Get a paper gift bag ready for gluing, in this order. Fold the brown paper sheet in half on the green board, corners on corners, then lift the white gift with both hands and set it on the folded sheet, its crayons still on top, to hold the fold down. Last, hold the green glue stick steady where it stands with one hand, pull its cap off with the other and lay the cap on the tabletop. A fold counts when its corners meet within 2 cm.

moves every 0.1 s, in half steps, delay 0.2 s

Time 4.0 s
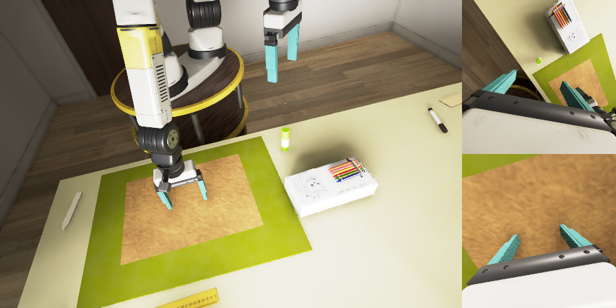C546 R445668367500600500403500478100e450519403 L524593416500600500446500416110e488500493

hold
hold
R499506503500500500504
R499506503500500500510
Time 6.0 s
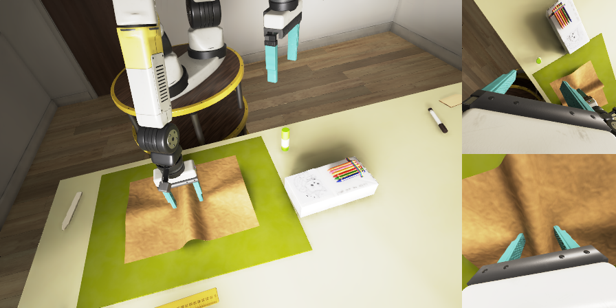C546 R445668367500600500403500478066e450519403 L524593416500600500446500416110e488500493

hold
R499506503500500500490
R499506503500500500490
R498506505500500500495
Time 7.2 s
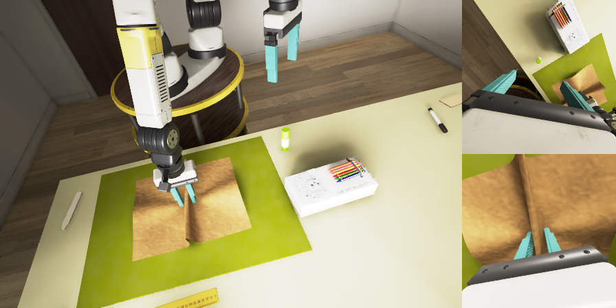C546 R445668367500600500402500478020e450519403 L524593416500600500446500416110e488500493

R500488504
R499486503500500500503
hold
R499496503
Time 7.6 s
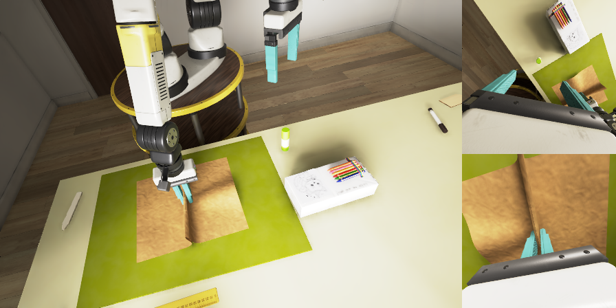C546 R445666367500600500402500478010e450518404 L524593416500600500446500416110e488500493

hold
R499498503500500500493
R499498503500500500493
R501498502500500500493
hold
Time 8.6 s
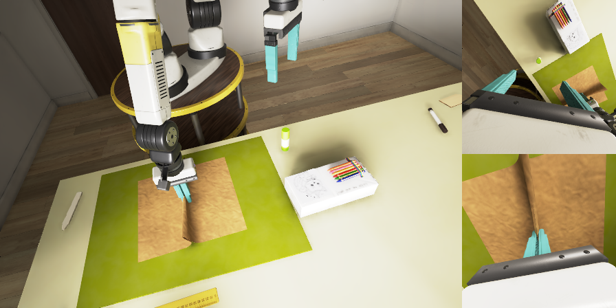C546 R445666367500600500403500478003e450518405 L524593416500600500446500416110e488500493

hold
R499498503499500498495
hold
hold
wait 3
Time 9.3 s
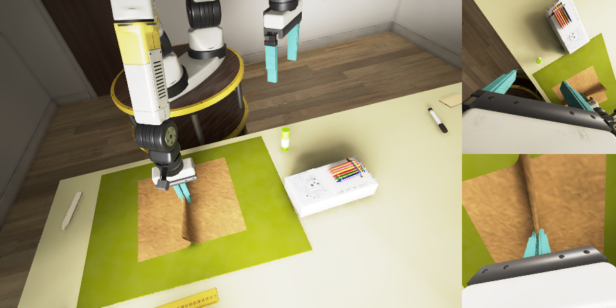C546 R445666367501600500403501478002e449517404 L524593416500600500446500416110e488500493

R499490503
R499474503
R499456503
R499442503e514470542
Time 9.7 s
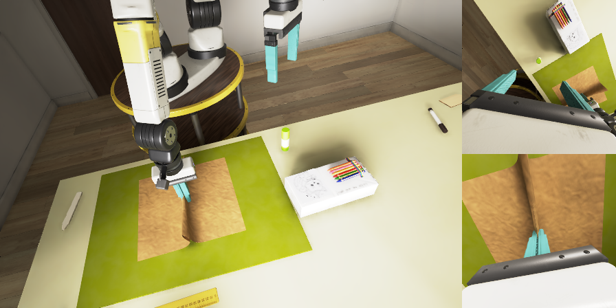C546 R445664367501600500403501478002e449517405 L524593415500600500446500416110e488500493

R499436503e512468547
R501434502e503468545
R498434501e496468544
R498434501e493470543
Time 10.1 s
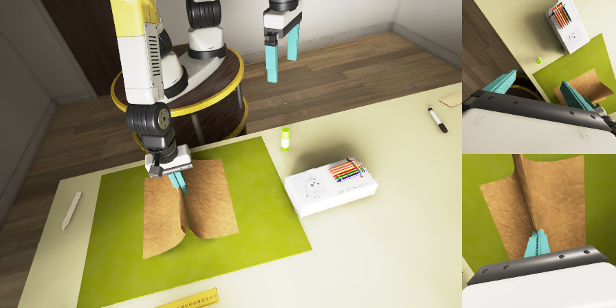C546 R445653367501600500403501478002e450510414 L524593416500600500446500416110e488500493

R499440503e490474537
R501450502e492480530
R501468502e497488517
R499486503e501498506
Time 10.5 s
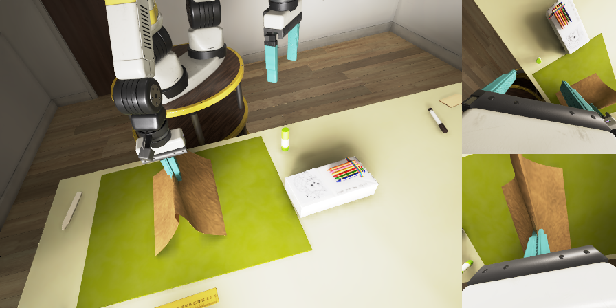C546 R445638367501600500403501478002e447503423 L524593416500600500446500416110e488500493

Re504502498
hold
hold
hold
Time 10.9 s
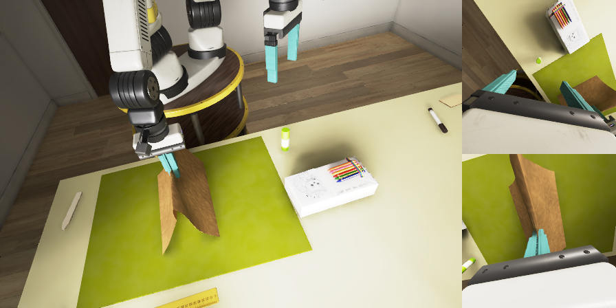C546 R445635367500600500402501478002e446501426 L524593416500600500446500416110e488500493

hold
R502500504
hold
hold
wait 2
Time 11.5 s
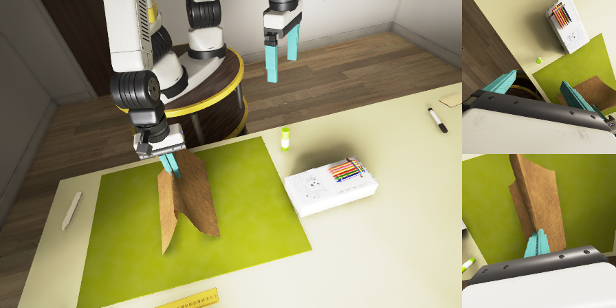C546 R445635367500600500403500478002e446501426 L524593416500600500446500416110e488500493

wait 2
R508480494500510500500
R519460483500524500500
R529446472499536503500
R535442466500544500500
R542454461498552496500
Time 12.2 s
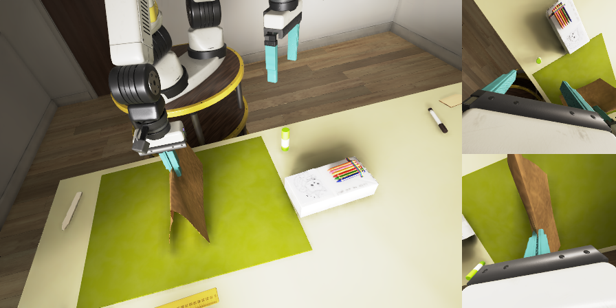C546 R448630364500600500400500490002e447500428 L524593416500600500446500416110e488500493

R545472458495560494500
R548488456492562493500
R549496454491562491500
R548500452491564491500
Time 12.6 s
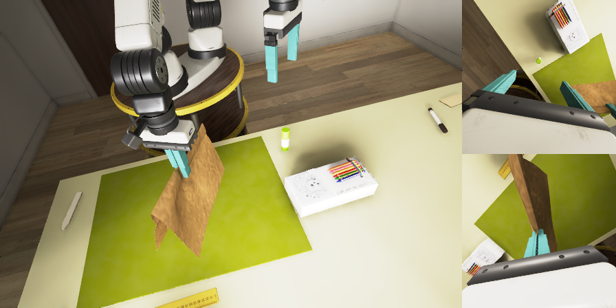C546 R457621355502600497405503532002e454502429 L524593416500600500445500416110e488500493

R548502452491564491500
R549500454491564491500
R547500454491564491500
R544504461491562491500
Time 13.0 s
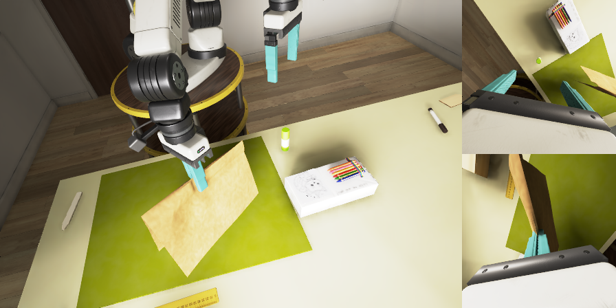C546 R469622344506599490431511572002e464508427 L524593416500600500446500416110e488500493

R537508470490560492500e556538508
R528514485483546492500
R519518498476526491500
R506524513469512490500
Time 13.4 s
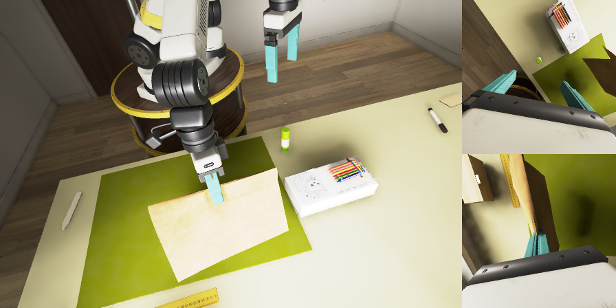C546 R478624335505598480471521594002e475516427 L524593415500600500446500416110e488500493

R499526522467504491500
R497520523476500495500
R495512518484500498500
R499510512488500499500
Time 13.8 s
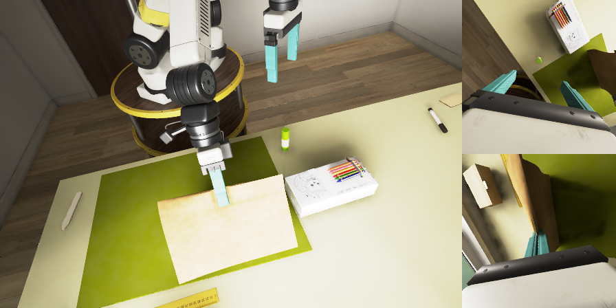C546 R480629338510591459481542589002e473511433 L524593416500600500445500416110e488500493

R498510510490500498500
R495512513493500499500
R490520518496500500500
R495512513491500500500
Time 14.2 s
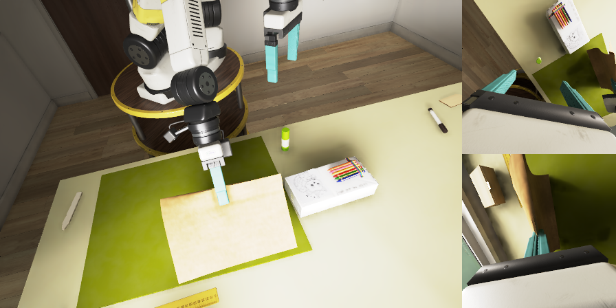C546 R479632340510587451482550585002e464506431 L524593416500600500446500416110e488500493

R496506515486500498500
R495516524480500496500
R498528529477498493500
R500538533477498493500
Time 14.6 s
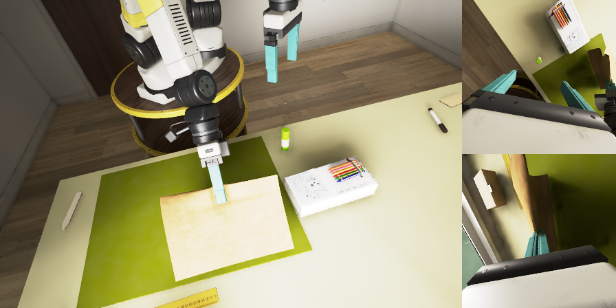C546 R477636343510582444483557581002e447504421 L524593416500600500445500416110e488500493

R499544536477500493500
R497546537478500495500
R494544536478500495500
R494542531479500496500
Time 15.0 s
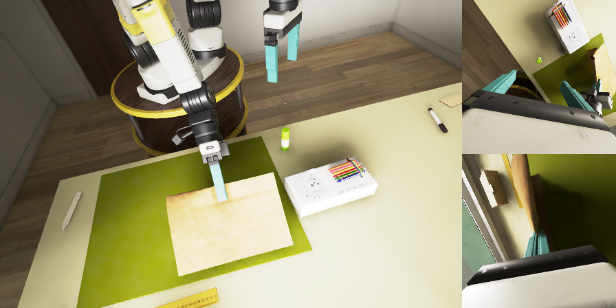C546 R477645351514571431485570570002e443511410 L524593416500600500446500416110e488500493

R494542525481500497500
R494540520486500498500
R496536515490500498500
R496528511493500499500
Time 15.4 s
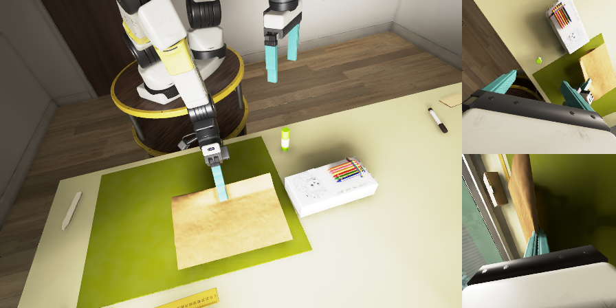C546 R476655357517560422488580559002e452525398 L524593416500600500445500416110e488500493

R497520508493500499524
hold
hold
R498498501
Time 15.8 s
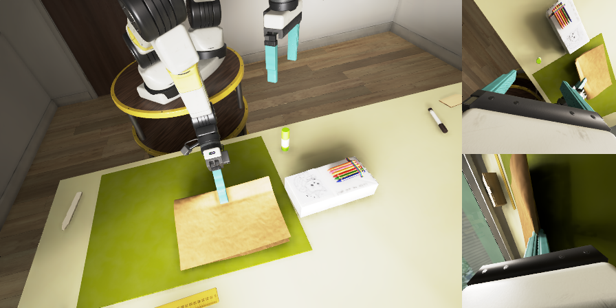C546 R475661359517556419488583555002e457537393 L524593416500600500446500416110e488500493

hold
hold
hold
hold
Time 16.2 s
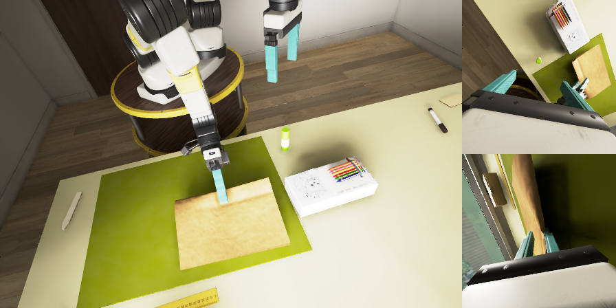C546 R475661358517556419489583555026e458538392 L524593416500600500446500416110e488500493

hold
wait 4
R500498504 L501500502499502498460
R498494510505500502500 L512506497498512495460
R496490520512500503500 L523514492498524490460
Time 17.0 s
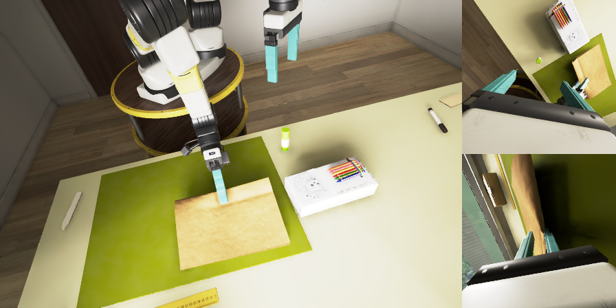C546 R475661358517556419489583555026e458538392 L524593416500600500446500416110e488500493

R495486528517500503500 L534522487499534487460
R493486534520500504500 L542526481497540484460
R492484532520500504500 L547526479495544480463
R494482531521500504500 L547526479495544480500
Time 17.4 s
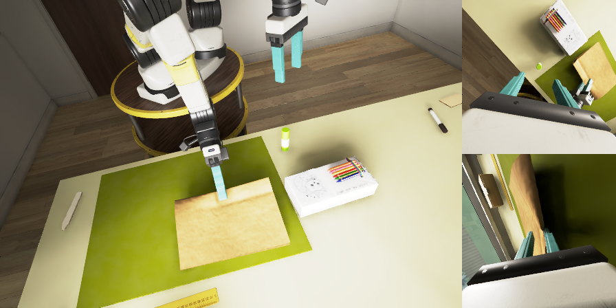C546 R474659362516563424487578561026e455531395 L529596413506600499432503426064e489501491

R496482530521500504500 L546526479496544482500
R497478528521500504500 L545526478496544482500
R503468525517500503500 L545526478495544480500
R507456521512500503500 L545526478495544480500
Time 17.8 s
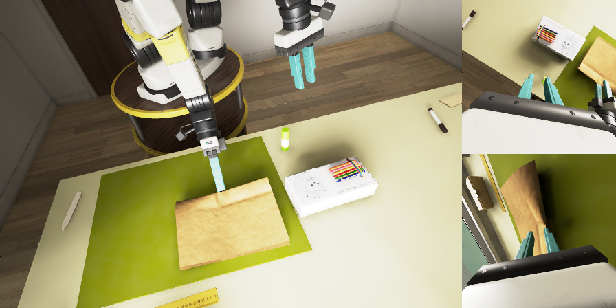C546 R473656368514573433485569571026e449519403 L538602408518598493415512449027e492503489

R513448514510500502500 L545526478495544480500
R518444505507500501500 L543526478496544482500
R524444500505500502500 L542526477494544483500
R531448497505500502500 L542526477494544481500
